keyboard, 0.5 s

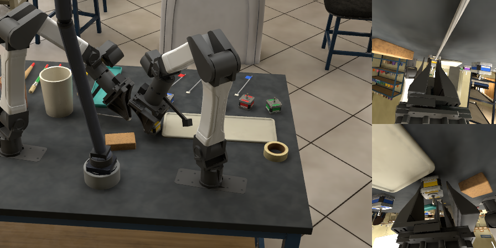R -69 1029 1467, -39 90 18, -44 -1 -90, 56. L -153 1019 1507, 70 62 -35, 45 0 89, 13. Camera 1050, 2 57 82, 100 -3 0

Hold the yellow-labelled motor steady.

R> d3 r5 i9 j17 L> d8 f2 s4 i1 j2 x3
